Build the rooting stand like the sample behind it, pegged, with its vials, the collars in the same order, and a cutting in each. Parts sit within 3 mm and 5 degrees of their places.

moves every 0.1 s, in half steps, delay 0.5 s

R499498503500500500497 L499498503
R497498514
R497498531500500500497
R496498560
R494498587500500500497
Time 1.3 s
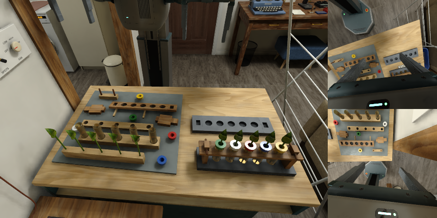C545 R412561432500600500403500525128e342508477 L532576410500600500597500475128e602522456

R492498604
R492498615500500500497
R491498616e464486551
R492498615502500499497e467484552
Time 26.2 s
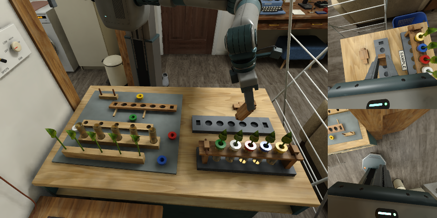C545 R367561485500600500410500543002e293503525 L576621369539592497488502401025e574554452

L518542501496498480500
hold
L500508504
hold
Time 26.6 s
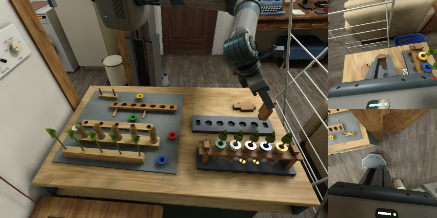C545 R367560485500600500410500543002e293503525 L592620367562578494490501401025e575555453

hold
hold
L501500502
L503504501
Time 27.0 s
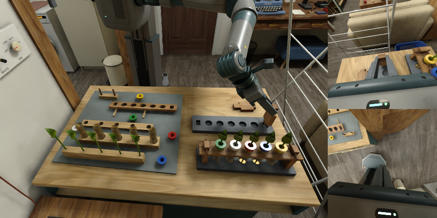C545 R367561485500600500410500543002e293503525 L596627367571571494491500400025e573557450

L503508501
L501508504
L500508504
L500508504
hold
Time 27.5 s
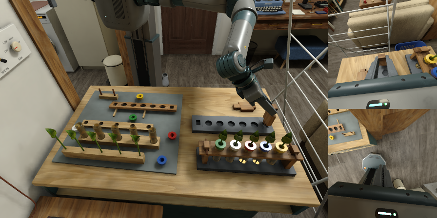C545 R367560485500600500410500543002e293503525 L596627367570571493491500400025e573557450

hold
hold
hold
L499502503
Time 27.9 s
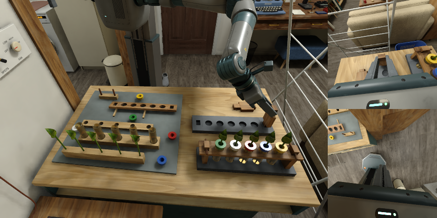C545 R367561485500600500410500543002e293503525 L596629367570571494491500400025e573557450

L499508503
L499512503
Re499502498 L499510503e491494489
hold
L499500503500500500510
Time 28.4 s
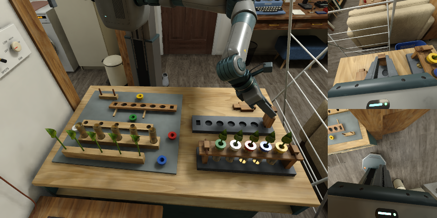C545 R367561485500600500410500543002e293503525 L596630367570571493491500400025e573557450

hold
hold
hold
L496494501
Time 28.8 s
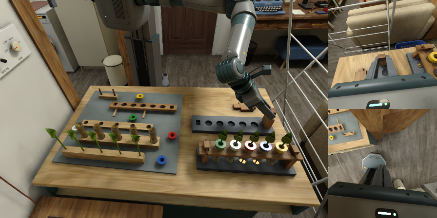C545 R367561485500600500410500543002e293503525 L596632367570571494491500400025e572557449

L484482504
L468468506
L452454510
L441450519
L436476545500498506500
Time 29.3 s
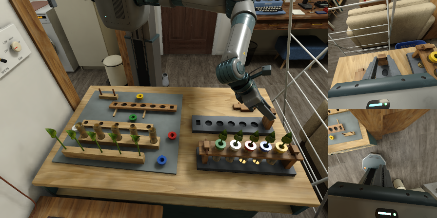C545 R367561485500600500410500543002e293503525 L596632367570571494491500400035e572557449

L437512573500496511505
L440540593502496516500
L441554601502496516500
L444558602503494518500
